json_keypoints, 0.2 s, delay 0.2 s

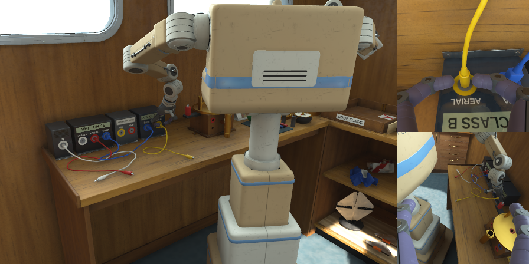R 319 -118 451, -26 86 -44, 93 34 11, 126, tips 0 -74 146, 0 74 147. L 485 353 56, 41 24 -88, -51 86 0, 21, tips 0 19 130, 0 -18 130. Base. Camera -967 343 562, 93 -11 -35, -11 -99 2
{"right": {"points": [350.5, -221.1, 503.5, 250.8, -142.9, 442.8, 387.2, -93.0, 459.1], "thumb": [0.0, -74.4, 146.1], "index": [0.0, 73.6, 146.7]}, "left": {"points": [435.7, 323.5, 160.8, 475.0, 370.3, 55.5, 496.0, 334.8, 55.6], "thumb": [0.0, 19.4, 130.1], "index": [0.0, -18.4, 130.4]}, "base": [0.0, 0.0, 0.000]}

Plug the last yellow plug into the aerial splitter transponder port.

{"right": {"points": [350.4, -221.2, 503.5, 250.8, -143.0, 442.8, 387.1, -93.1, 459.0]}, "left": {"points": [400.8, 305.2, 191.8, 440.4, 353.0, 86.4, 462.9, 311.6, 86.6], "thumb": [0.0, 22.4, 130.1], "index": [0.0, -21.4, 130.4]}}
